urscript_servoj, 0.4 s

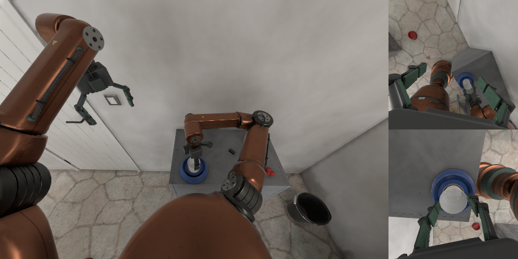R joints 37 84 -25 133 -87 97 -8, 328 -299 121, 0 0 -100, -91 42 0, 76. L joints 124 18 -62 50 110 -115 67, 576 -92 469, 0 0 -100, 0 -100 0, 138. Torso joints 428. Camera 72 -54 825, 47 -45 -76, -69 -72 0
servoj([0.6451, 1.4650, -0.4442, 2.3216, -1.5137, 1.6905, -0.1452]) # right
rq_move(115) # right
servoj([2.1703, 0.3227, -1.0813, 0.8769, 1.9152, -2.0111, 1.1671]) # left
rq_move(0) # left
set_torso([0.428])

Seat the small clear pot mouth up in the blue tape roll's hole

servoj([0.6029, 1.4496, -0.4717, 2.3260, -1.5757, 1.6567, -0.1509]) # right
rq_move(125) # right
